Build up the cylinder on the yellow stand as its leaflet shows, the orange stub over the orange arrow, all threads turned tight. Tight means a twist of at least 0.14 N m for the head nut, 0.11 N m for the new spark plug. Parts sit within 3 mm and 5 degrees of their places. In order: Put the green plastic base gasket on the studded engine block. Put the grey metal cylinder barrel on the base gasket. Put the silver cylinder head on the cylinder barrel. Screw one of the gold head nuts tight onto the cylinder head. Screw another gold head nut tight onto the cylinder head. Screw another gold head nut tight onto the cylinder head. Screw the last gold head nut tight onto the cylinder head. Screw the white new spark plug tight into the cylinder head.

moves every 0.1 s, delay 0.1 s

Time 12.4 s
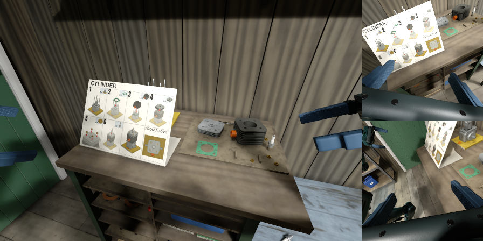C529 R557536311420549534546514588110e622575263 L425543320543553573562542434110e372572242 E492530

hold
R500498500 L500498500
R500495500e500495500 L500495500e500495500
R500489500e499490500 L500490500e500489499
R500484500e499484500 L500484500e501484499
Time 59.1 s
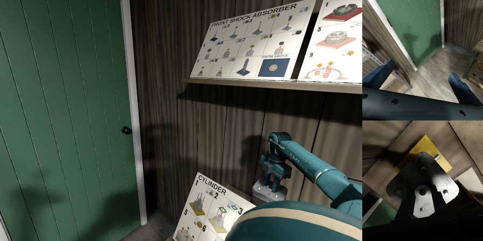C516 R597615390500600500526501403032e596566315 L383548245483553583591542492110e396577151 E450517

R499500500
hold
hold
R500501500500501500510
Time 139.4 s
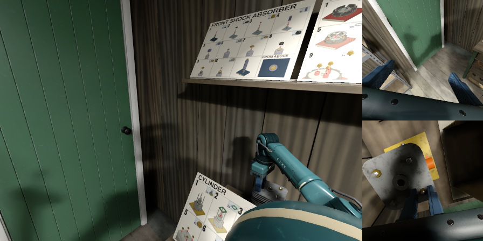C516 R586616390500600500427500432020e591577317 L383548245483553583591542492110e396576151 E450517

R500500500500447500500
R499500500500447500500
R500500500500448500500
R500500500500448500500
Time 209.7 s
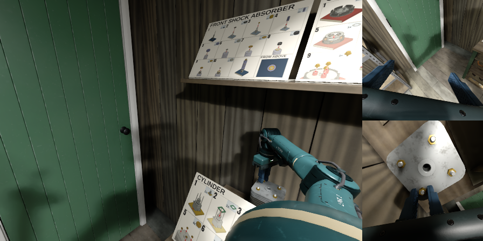C516 R596615403501600500408501460020e587562328 L383548245483553583591542492110e396576151 E450517

R500500499500447500500
R500500499500447500500
R500500500500447500500
R500500500500447500500
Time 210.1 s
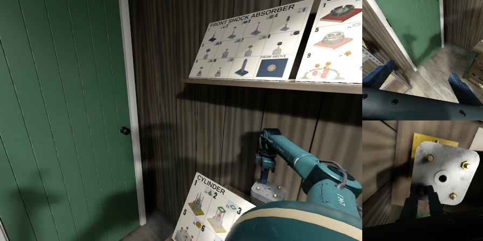C516 R596615402500600500475500403020e588561327 L383548245483553583591542492110e396576151 E450517

R500500500500447500500
R500500500500448500500
R500500500500447500500
R500500500500447500500
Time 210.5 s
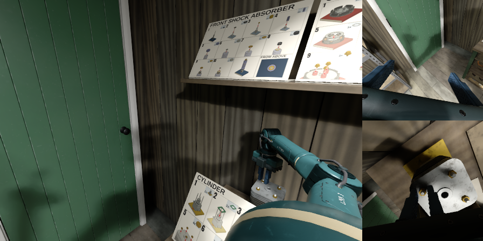C516 R596615402501600500552500414020e588561327 L383548245483553583591542492110e396576151 E450517

R500500500500447500500
R500500500500447500500
R500500500500448500500
R500500500500447500500
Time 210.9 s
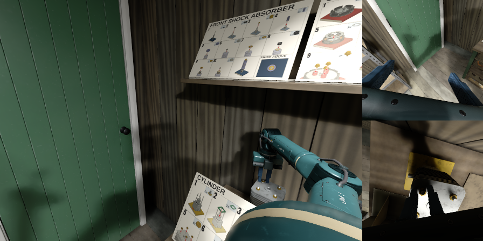C516 R596615402501600500598500478020e588560327 L383548245483553583591542492110e396576151 E450517

R500500500500447500500
R500500500500447500500
R500500500500448500500
R500500500500447500500
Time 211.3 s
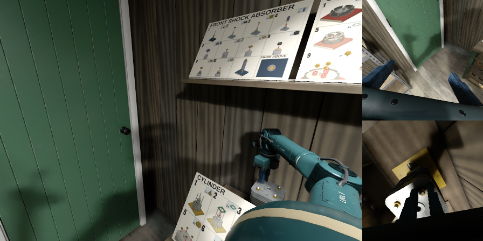C516 R596615402501600501583499555020e589560327 L383548245483553583591542492110e396576151 E450517

R500500500499447500500
R500500500499447500500
R500500500500447500500
R500500500500448500500
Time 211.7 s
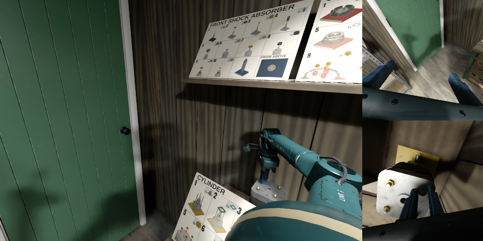C516 R596615402501600500517500599020e589559327 L383548245483553583591542492110e396576151 E450517

R501500500500448500500
R500500500500447500500
R500501500499459500500
R500500500499480500500
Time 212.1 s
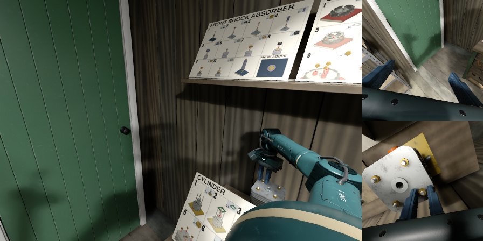C516 R595615402501600501443500582020e589559327 L383548245483553583591542492110e396576151 E450517

hold
hold
R500500500500500500480
hold
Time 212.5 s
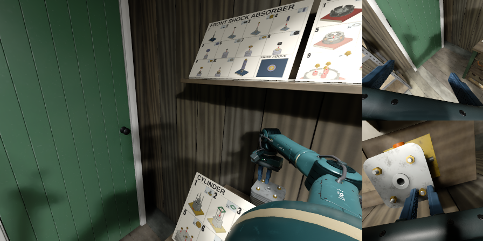C516 R596615402501600500436500576019e588558328 L383548245483553583591542492110e396576151 E450517

hold
hold
R500500500500512500500
R500500500500534500500
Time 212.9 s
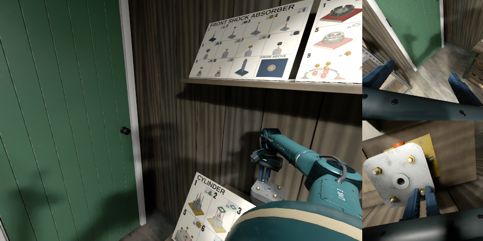C516 R596615402501600500435500576012e588558328 L383548245483553583591542492110e396576151 E450517

R500500500500549500500
R500500500501552500500
R500500500501552500500
R500500500500553500500
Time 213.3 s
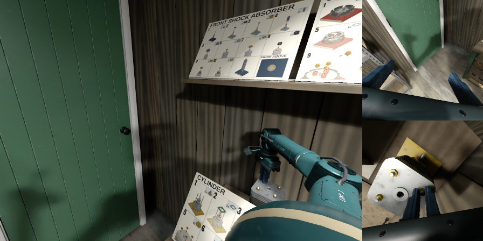C516 R596615402500600500503500600012e589559327 L383548245483553583591542492110e396576151 E450517

R500500500500553500500
R500500500500553500500e501497499
R500500500500553500500
R500500500500552500500
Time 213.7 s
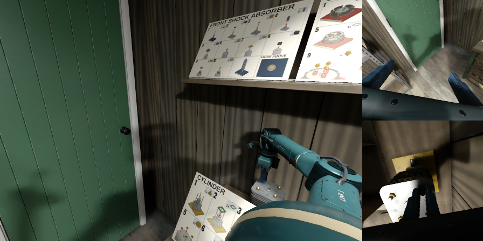C516 R596615402500600500575500566012e589559327 L383548245483553583591542492110e396576151 E450517

R500500500500553500500
R500500500500553500500
R500500500500553500500
R500500500500552500500
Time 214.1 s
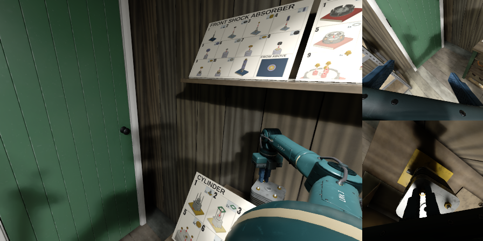C516 R596615402500600500600500502012e589559327 L383548245483553583591542492110e396576151 E450517

R500500500500553500500
R500500500500553500500
R500500500500553500500
R500500500500552500500
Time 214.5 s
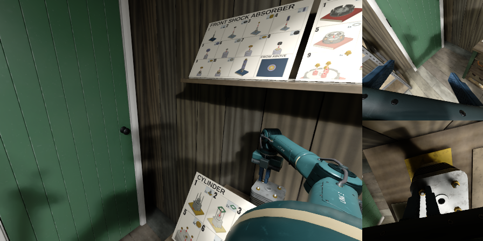C516 R596615402500600500563500423012e588560327 L383548245483553583591542492110e396576151 E450517

R500500500500553500500
R500500500500552500500
R500500500500552500500
R500500500500553500500
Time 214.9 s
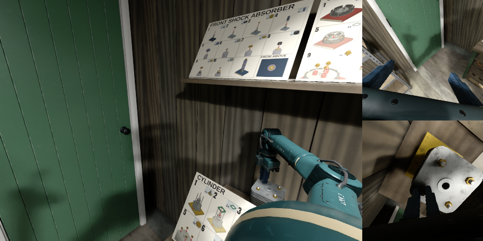C516 R596615402500600500489501401012e588561327 L383548245483553583591542492110e396576151 E450517

R500500500500553500500
R500500500500553500500
R500500500500553500500
R500500500500553500500
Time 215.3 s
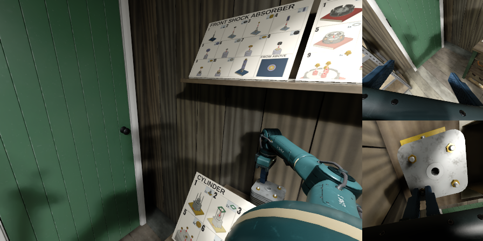C516 R596615402500600500420500440012e588562327 L383548245483553583591542492110e396576151 E450517

R500500500500541500500
R500500500500520500500
hold
hold
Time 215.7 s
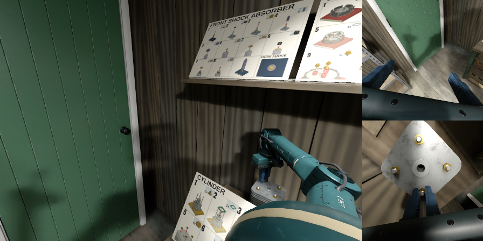C516 R596615402500600500402500483012e587563327 L383548245483553583591542492110e396576151 E450517

R500500500500500500510
R500500500500500500508
hold
hold
